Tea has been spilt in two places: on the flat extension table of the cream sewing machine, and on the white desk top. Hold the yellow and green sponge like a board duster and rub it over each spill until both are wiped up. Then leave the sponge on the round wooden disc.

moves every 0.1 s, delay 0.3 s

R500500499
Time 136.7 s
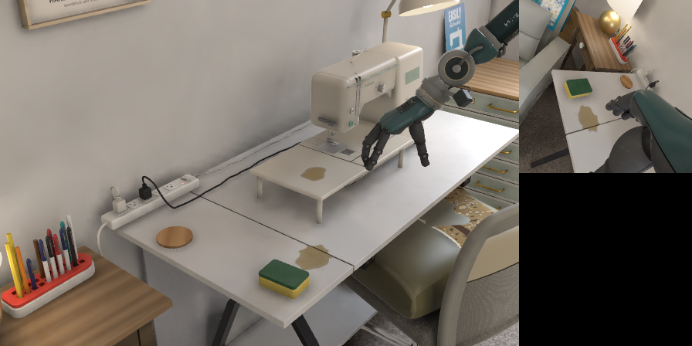C527 R570644536500600499400500494096t515488623i521606624m504606625r487607622l472604602e654540535

hold
R500501498500498500500
R501502498501494499500
R501504497501490499500
R500506497501486499500
R498507496502481499500
R497508494503477499500
R496508493503473499500e504541524
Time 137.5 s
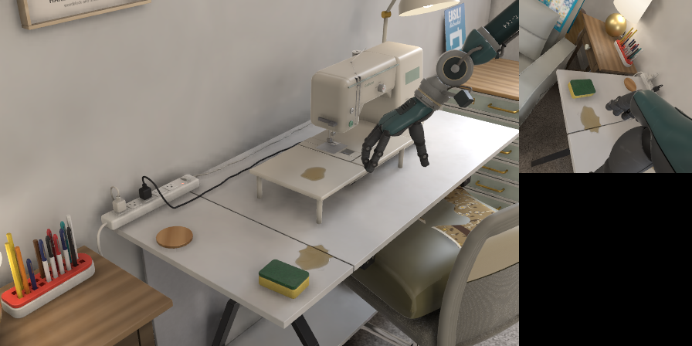C527 R570645536501600500401501487096t515488623i521606624m504606625r487607622l472604602e655543538

R494508491504469500500e502549526
R490507491505465501500e496552526
R488505490506462502500e488551523
R485502490506460504500e481550520
R482499489507459505500e475547517
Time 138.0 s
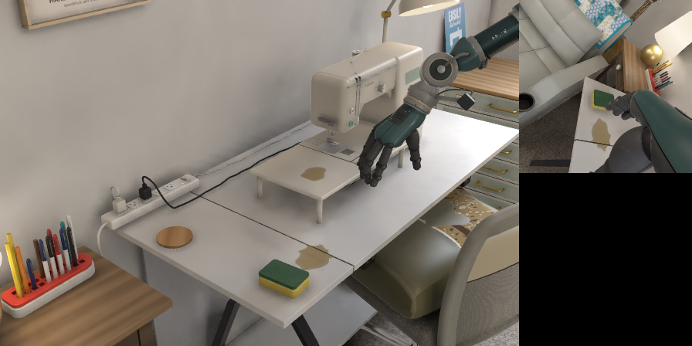C527 R569649534501600505415504447096t515488623i521606624m504606625r487607622l472604602e659561549

R480495490508459505500e467541513
R479491491509459506500e465537510
R478487492509460506500e461529506
R479483493509462506500e461521504
R481483493509465505500e462516501
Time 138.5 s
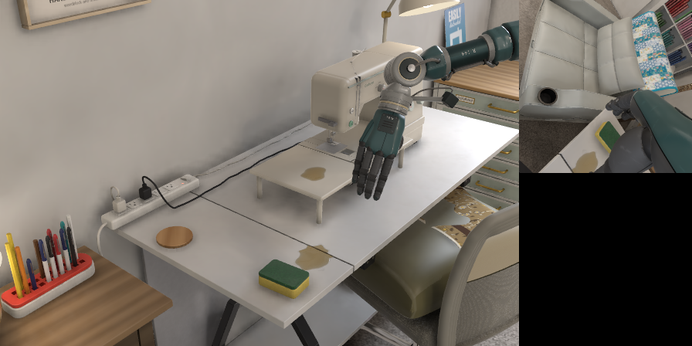C527 R560650530487598514469509405096t515488623i521606624m504606625r487607622l472604602e649585558

R482479495508469505500
R485481495508473503500
R489482497507478503500
R492485497505483502500
R495488498504489501500
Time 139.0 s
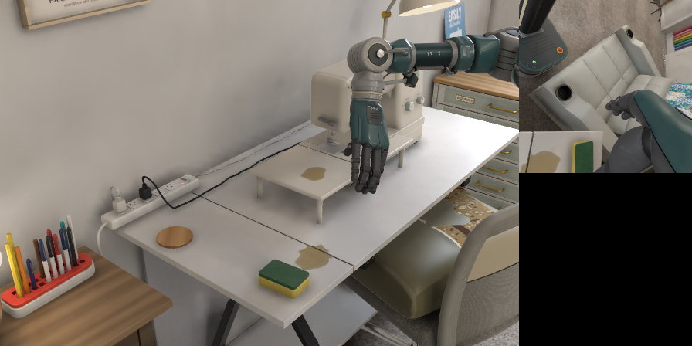C527 R548642527468594514531524408096t515488623i521606624m504606625r487607622l472604602e630596560

R498494498502494501500
hold
R501499499
R501499499
hold
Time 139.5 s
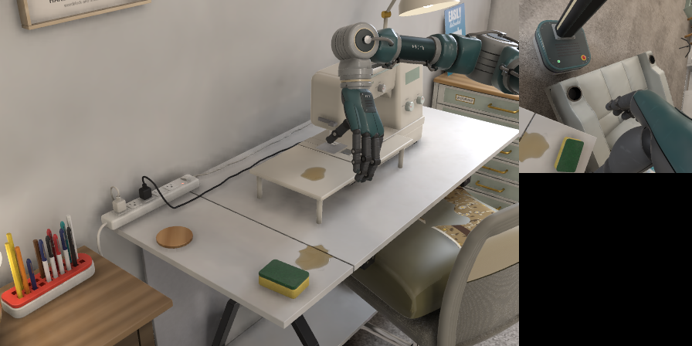C527 R543635526462592512554533422096t515488623i521606624m504606625r487607622l472604602e621597560

hold
hold
R502499499
R503499498
hold
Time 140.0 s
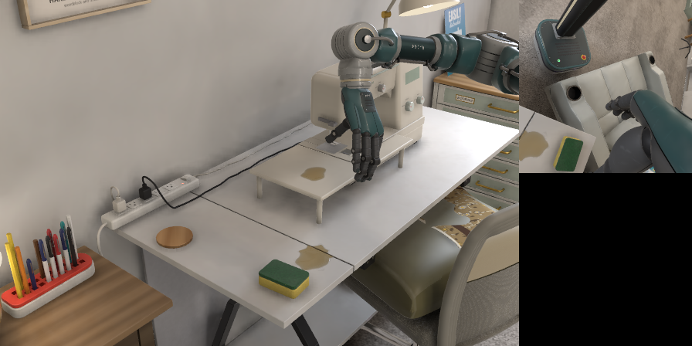C527 R543635526461591512554533422096t515488623i521606624m504606625r487607622l472604602e621597560

hold
hold
hold
R500501497501497500500
R497506493504492500500
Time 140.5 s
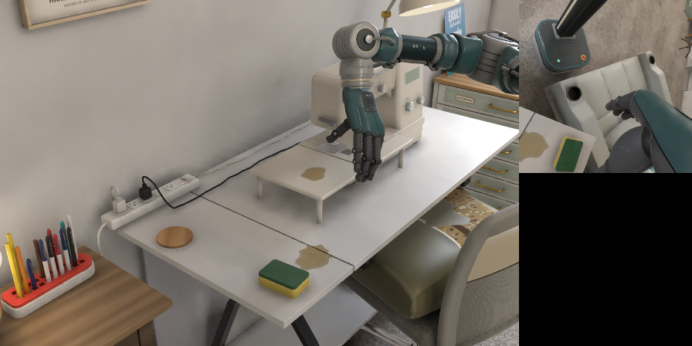C527 R544635526461591512553533422096t515488623i521606624m504606625r487607622l472604602e622597560

R494511489506485500500
R492516485509478500500
R490518481511472501500
R488518478514466501500
R486517477517461500500
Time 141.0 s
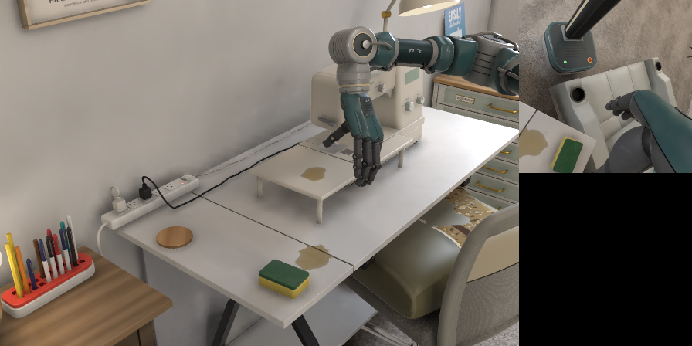C527 R542637524460591512562536430096t515488623i521606624m504606625r487607622l472604602e618598559

R485514477520457499500e460492484
R485509479522455498500
R485502483524455497500
R486499487526457495500
R485493491527460494500
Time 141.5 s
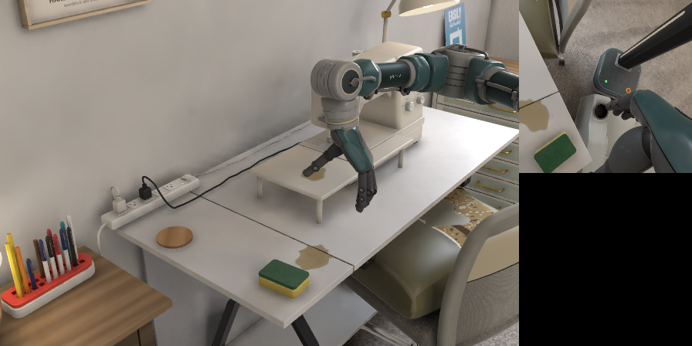C527 R535646514455589508588546489096t515488623i521606624m504606625r487607622l472604602e600600553

R486488495527465493500
R488484498526470493500e480424473
R490482501524476494500e486427474
R493481505522480494500e490446476
R495484505517486495500e494472485
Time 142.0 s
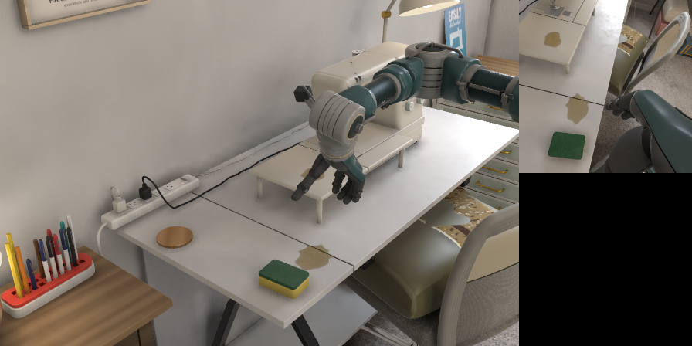C527 R526645509456589514570524567096t515488623i521606624m504606625r487607622l472604602e583595543

R498494502509493497500e496491493
R499497501504497499500
hold
hold
hold
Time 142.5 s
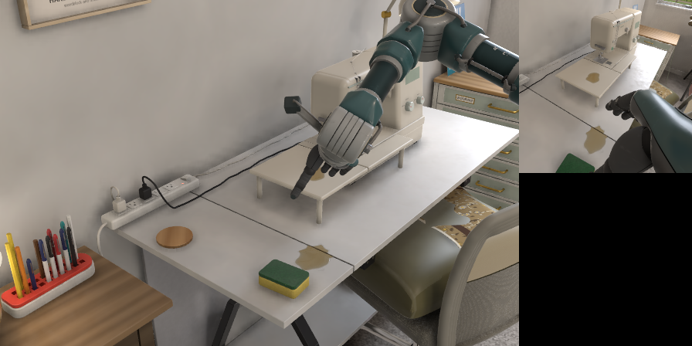C527 R522638511458586528547494588096t515488623i521606624m504606625r487607622l472604602e578573534

R502502499e500504500
R501508499e500509500
R501515499e500517500
R501521499e500522500
R502526499e499526500
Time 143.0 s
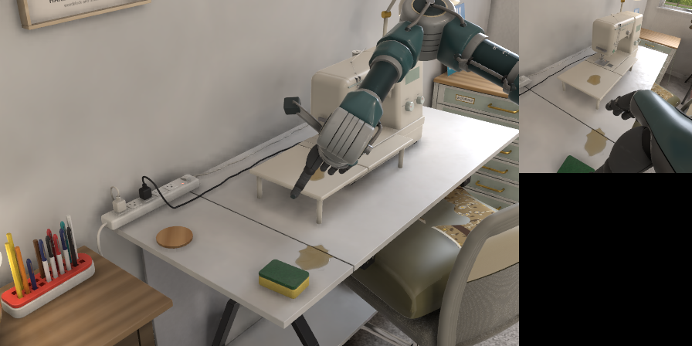C527 R522638511458586529546493588096t515488623i521606624m504606625r487607622l472604602e577573534

R502526499e499525500
R501524499e499524500
R501521499e500522500
R501520499e500522500
R501520499e500522500
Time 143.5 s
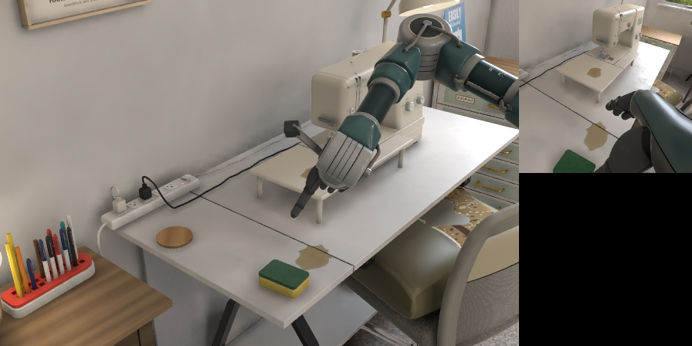C527 R522650511459586529546493588096t515488623i521606624m504606625r487607622l472604602e577583534

R501519499e500522501
R501518499e500520501
R501517499e500518500
R501517499e501518500
R501520499e501521500
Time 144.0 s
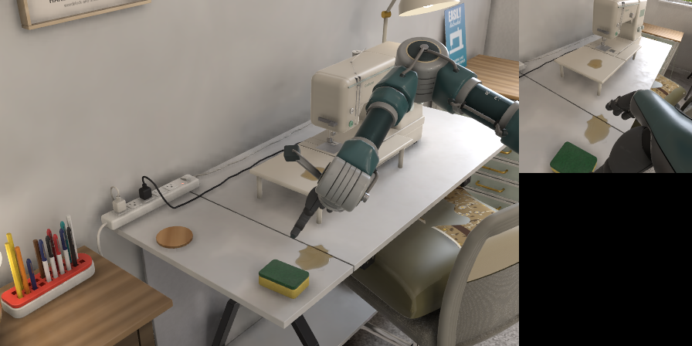C527 R522660511458586529546493588096t515488623i521606624m504606625r487607622l472604602e577594534

R501522499e500524501
R501520499e500523501
R501517499e501520501
R502514499e502519501
R502509499e502513501
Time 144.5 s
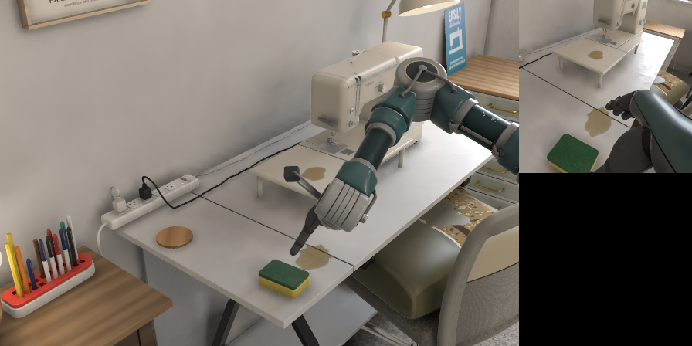C527 R522671511458586529546493588096t515488623i521606624m504606625r487607622l472604602e577604534

hold
hold
R501499499
hold
hold
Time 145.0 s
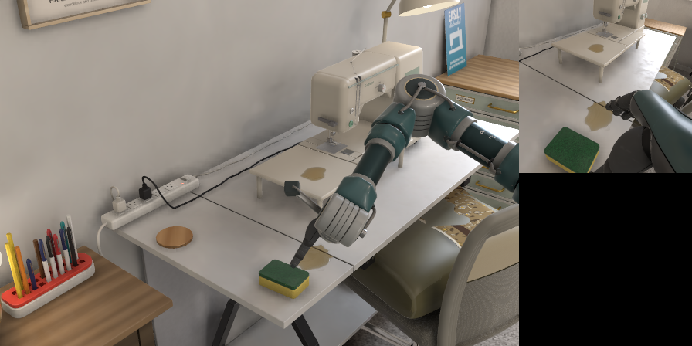C527 R522677511458586529546493588096t515488623i521606624m504606625r487607622l472604602e578612534

R494516505
R487531511
R483540515
R484537513
R485535511
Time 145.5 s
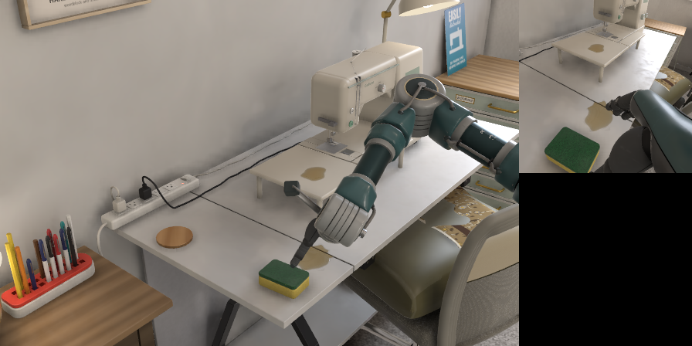C527 R522678511458586529546493588096t515488623i521606624m504606625r487607622l472604602e577612534

R486531510
R489524508
R494515505
R498506501
hold
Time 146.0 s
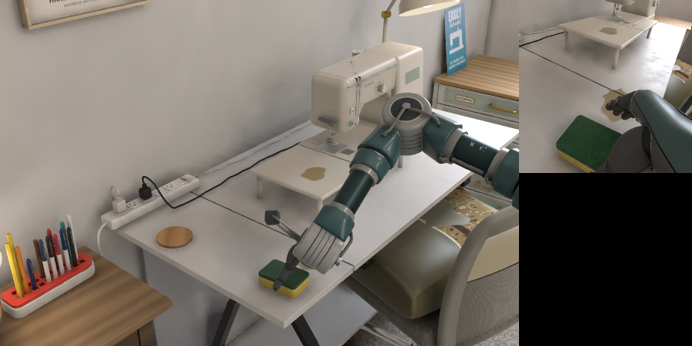C527 R513697518459586529546493588096t515488623i521606624m504606625r487607622l472604602e572621532

hold
hold
Rt500505501i500495501m500494500r500495500l500496502
Rt500511501i500489501m500489500r500489500l500492504
Rt500511501i500488501m500488500r500488500
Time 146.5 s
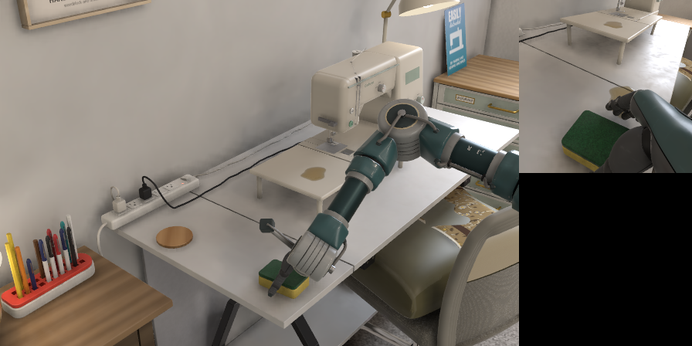C527 R511701520458586529546493588096t515488623i521606624m504606625r487607622l472604602e571623531

Rt500513500i500488500m500488500r500488500l500495502
Rt500511500i500490500m500488500r500489500l501494503
Ri500497500m500498500r500494500l501493503
Rt500502500i500499500m500499500r500499500l500492502
Rt500503500i500499500m500499500r500496500l500493501
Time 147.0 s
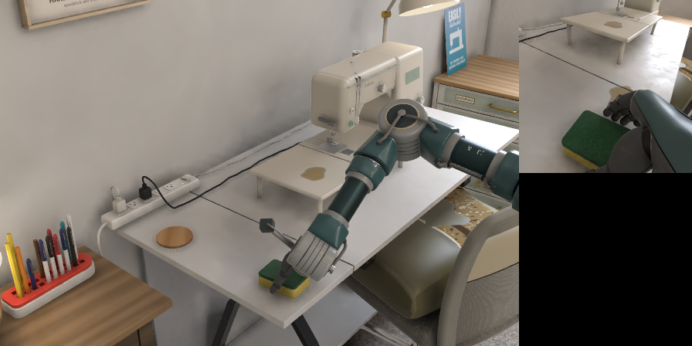C527 R511701520458586529546493588076t515501624i521592626m504593625r488593622l472596606e571623531

Rt500510500i500494500m500495500r500494500l500494500
Rt501518499i500490500m500494500
Rt501518498i500489499m500494499r500496500l500497500
Rt501512498m500494499r500495500l500496500
Rt500507499m500494499r500493500l500494500
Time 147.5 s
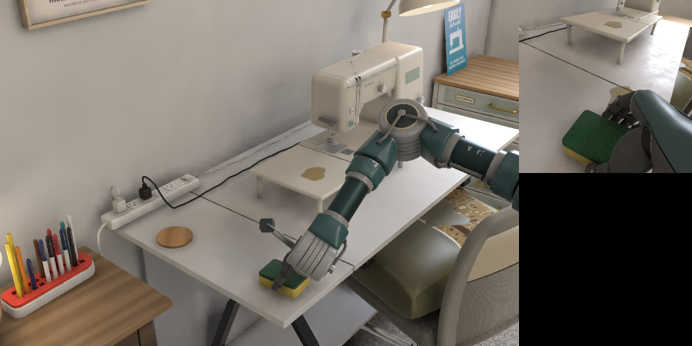C527 R511701520458586529546493588061t515510624i521586626m504586625r488584622l473585609e571623531

Rt499503500i500496500m500495500r500493500l500494500
Rt499502500i500497500r500494500
R501499500t499501500i500498500l500498500
R502490506500501500500t499501500
R503480515500502500500l500499500
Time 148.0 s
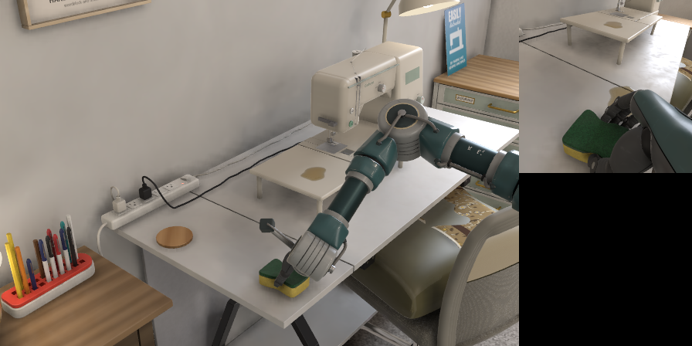C527 R511701520458586529546493588046t516518624i521579625m504580625r487578622l473577609e571623531

R506475529500505500500t500503500i500499500
R508477540501508500500t500503500m500499500e521491519
R508479547501510500500
R507480547500510500500
R508481548500509500500
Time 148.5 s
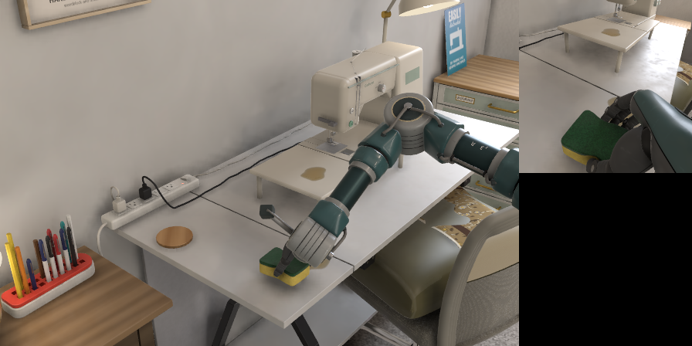C527 R512695526459586530549493587050t515514625i521579625m504579625r487575622l472575609e576621535

R508480548500509500500
R508480548501509500500i500499500e520507516
R508480548501510500500
R509481548501509500500t500503499
R508480548501509501500
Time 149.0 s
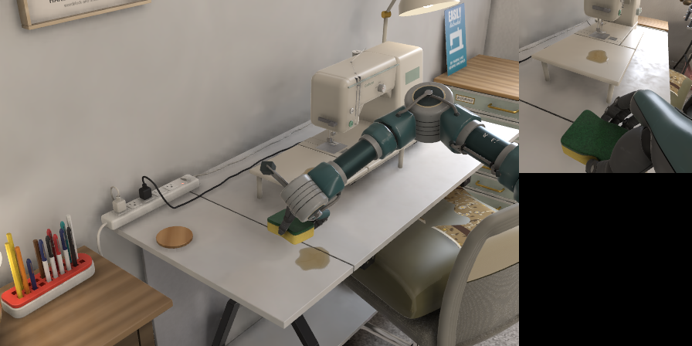C527 R517685551465587536562493578051t515513625i521579625m504579625r487575622l472575609e588619545

R509482548501510501500
R508485549500511500500
R508490549500510500500
R508496550501509500500
R509501551501509500500
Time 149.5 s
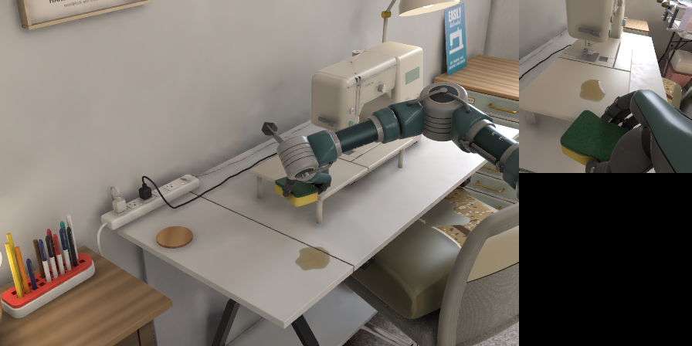C527 R521676576472586541574493566052t516512624i521579625m504579625r487575622l472575609e596621550

R509504550501509500500
R507504534501506501500
hold
R501499500
hold
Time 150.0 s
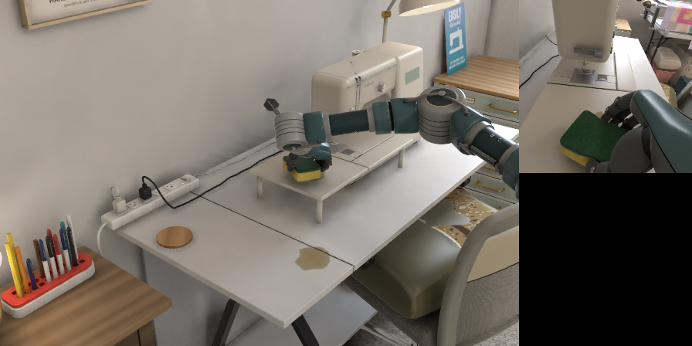C527 R526675602480587545585492553053t516512624i521579625m504579625r487575622l472575609e595623550

hold
hold
R501510498
R502518498e496512500
R508515501e503515505
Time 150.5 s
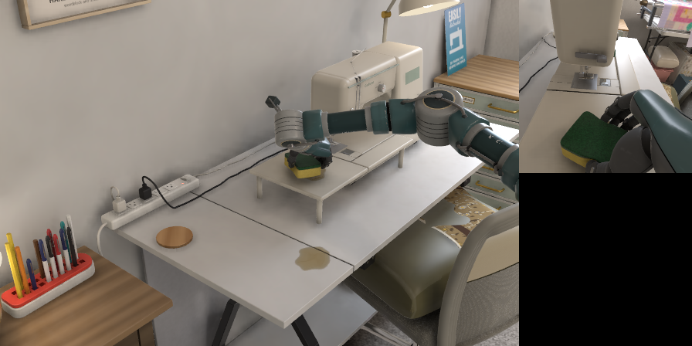C527 R527675606480586546586493551053t516512624i521579625m504579625r487575622l472575609e594624549

R515505504
R524501508t499505500
R530501511
R530501508
R523500501
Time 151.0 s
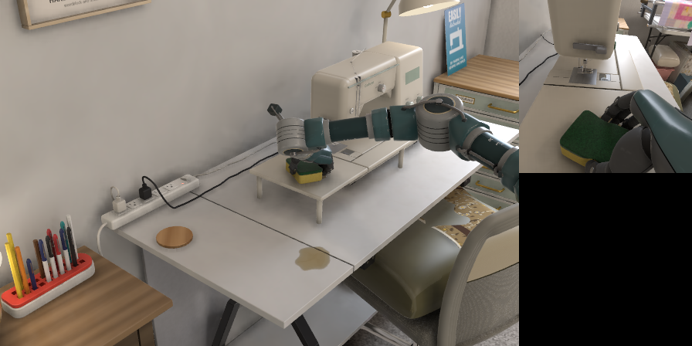C527 R529680606480586547586493551053t516511624i521580625m504579625r487574622l472575609e596628551

R509500492
R496500487
R482500484
R474500484
R474500487
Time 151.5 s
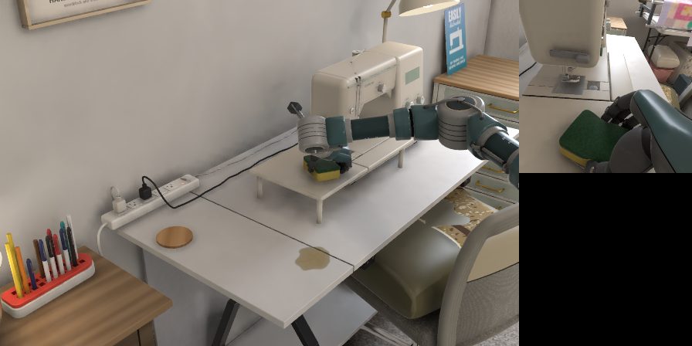C527 R539680608479586547586493551053t517511624i521580625m504579625r488574622l472575609e608630556

R481498489
R492489486500499500500
R501480479500497500500
R508481467500494500500
R511489455500491500500
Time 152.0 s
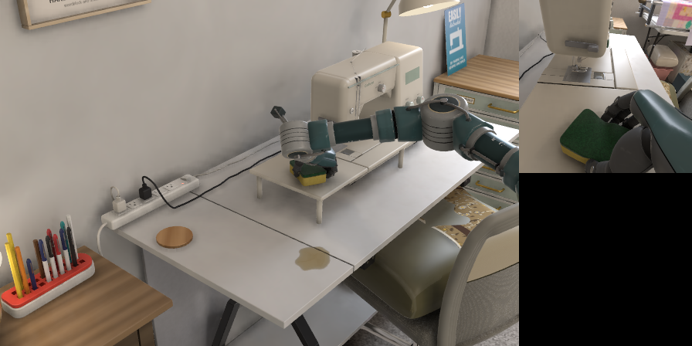C527 R529680602480586547586492551052t516512624i521580625m504579625r487575622l472575609e597628552

R512495449500490500500
R512497448500490500500e512500505
R511497448500490500500
R511498448499490500500
R511506450499491500500
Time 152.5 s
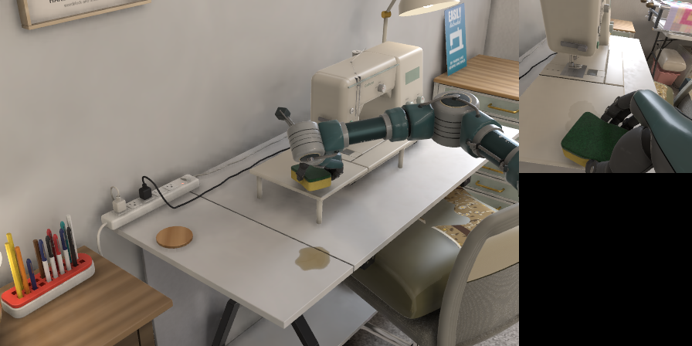C527 R531674585475586544579492561052t516512624i521580625m504579625r487575622l472575609e604628555

R510517454499491500500
R508531464500493499500
R506541473500495499500
R505548480500497500500e487505495
R504546483499497500500e486504494
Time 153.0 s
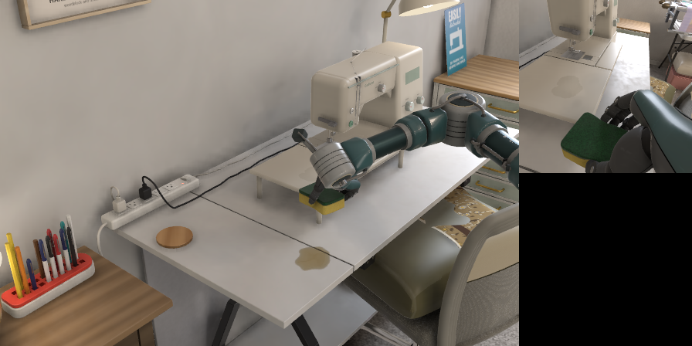C527 R535676559467586539568493573052t516512624i521580625m504579625r487575622l472575609e607628556

R503529489
R502511495
hold
hold
hold
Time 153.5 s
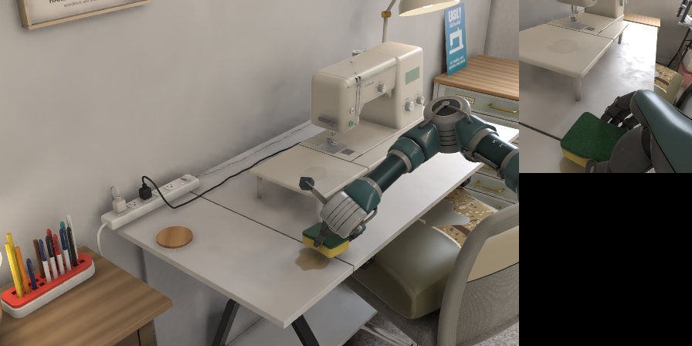C527 R537697549466586537563492577052t516512624i521580625m504579625r487575622l472575609e600630553

hold
R500498499
hold
hold
hold
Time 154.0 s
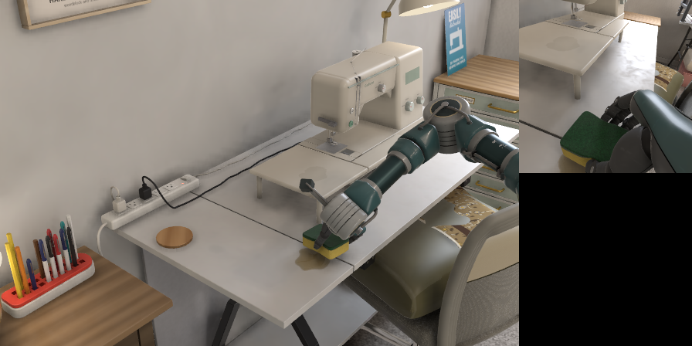C527 R537697549466586537563492577052t516512624i521580625m504579625r487575622l472575609e600630553

R501510499
R501518498
R496516493
R488505487
R479501479
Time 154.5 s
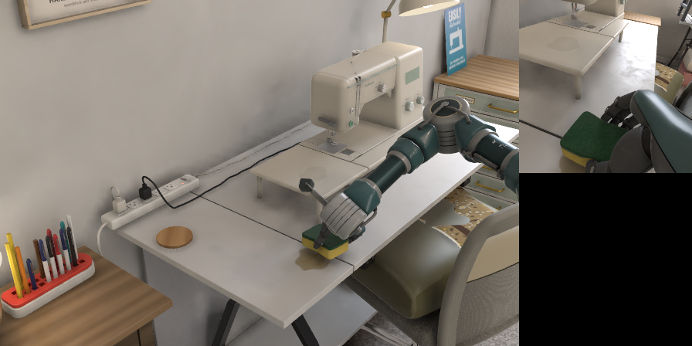C527 R536698549465586536563493577052t516512624i521580625m504579625r487575622l472575609e600631553

R473500474
R474500477
R481500485
R495500499
R507500511
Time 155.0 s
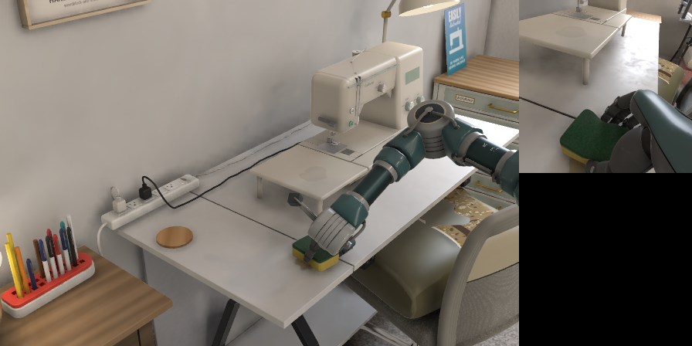C527 R529702542466586537563492577052t516513624i521580625m504579625r487575622l473575609e589631547

R520500522
R527500527
R526500525
R518500519
R503500507
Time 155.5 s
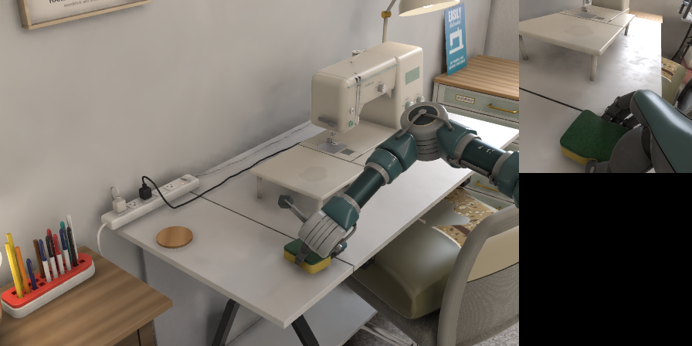C527 R527702543466586536563492577052t516512624i521580625m504579625r487575622l473575609e588631547

R490500495
R478500482
R473500475e467496479
R476500476e471495480
R482498482
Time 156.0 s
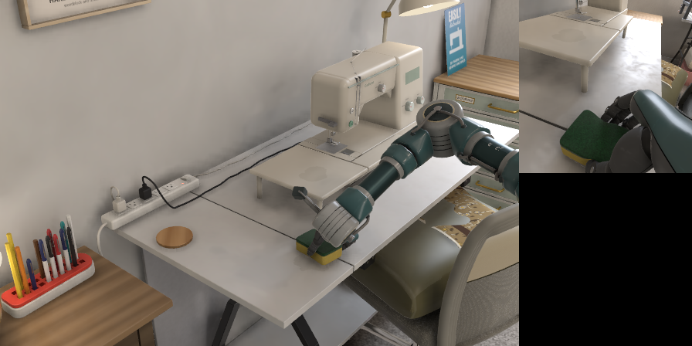C527 R532702549466586536563493577052t516512624i521580625m504579625r487575622l473575609e595632551

R488488493500499501500
R487477500500497501500
R480473507500492500500
R471475511500487500500
R465478513500485500500
